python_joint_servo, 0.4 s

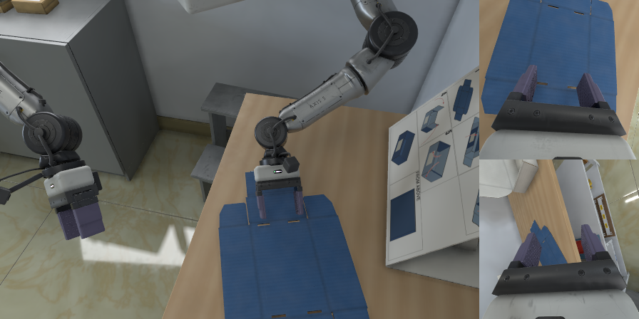R joints 16 91 -47 117 18 -32 -44, 460 -510 186, 76 -8 -64, -60 -47 -65, 70. L joints 63 0 -112 83 3 -64 -80, 515 -136 49, 77 -28 -57, -34 -94 -1, 70. Torso joints 426. Camera 869 -386 733, -59 26 -76, 44 90 -4
right.servo_j([0.276, 1.590, -0.813, 2.035, 0.314, -0.552, -0.764])
right.gripper.move(0.070)
left.servo_j([1.104, 0.009, -1.947, 1.451, 0.052, -1.119, -1.399])
left.gripper.move(0.070)
torso.move(0.426)

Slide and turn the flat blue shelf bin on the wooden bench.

right.servo_j([0.276, 1.591, -0.813, 2.035, 0.313, -0.551, -0.763])
left.servo_j([1.060, -0.027, -1.959, 1.332, 0.018, -1.046, -1.385])
